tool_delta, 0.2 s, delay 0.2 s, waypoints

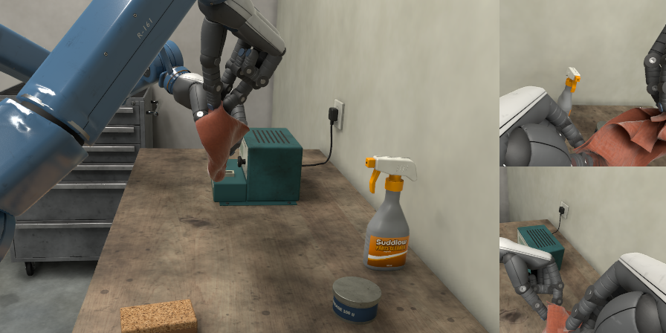R -43 135 811, -22 95 23, 74 1 68, 0, tips 21 56 177, 34 72 178, 9 75 178, -15 61 79, -31 59 72. L -55 249 913, 6 64 -77, -100 1 -7, 0, tips 21 -71 174, 22 -92 177, 9 -64 89, -14 -61 79, -31 -59 72. Camera 469, 1 30 95, 100 -4 0

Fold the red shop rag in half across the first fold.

R488499528496512511500t502519494i498492498m499491496r501500500l501500501 L510510439497469503501t502494498i501507498r500500500l501500500
